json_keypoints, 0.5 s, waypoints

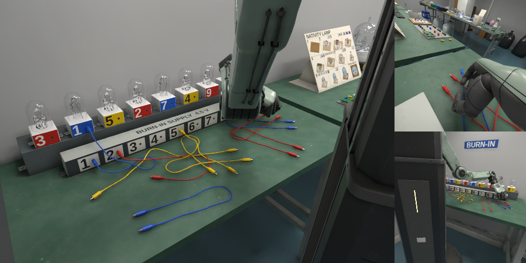R 162 -634 34, -1 -36 -93, -100 2 0, 13, tips 22 34 128, 23 80 130, 8 52 89, -13 49 79. Base. Camera 9 427 554, 34 -79 -51, -92 -39 0
{"arm": {"points": [163.0, -591.3, 146.3, 178.5, -634.5, 34.2, 145.2, -633.9, 34.3], "thumb": [22.4, 33.6, 128.3], "index": [23.4, 79.6, 130.3], "middle": [8.2, 52.4, 89.4], "ring": [-13.5, 48.7, 79.4]}, "base": [0.0, 0.0, 0.000]}

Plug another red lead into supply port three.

{"arm": {"points": [163.5, -628.4, 112.3, 179.8, -672.1, 0.5, 146.3, -671.4, 0.3], "thumb": [22.0, 33.7, 128.4], "index": [23.6, 78.8, 130.6], "middle": [8.2, 52.4, 89.5], "ring": [-13.5, 48.8, 78.7]}, "base": [0.2, 0.0, 0.000]}
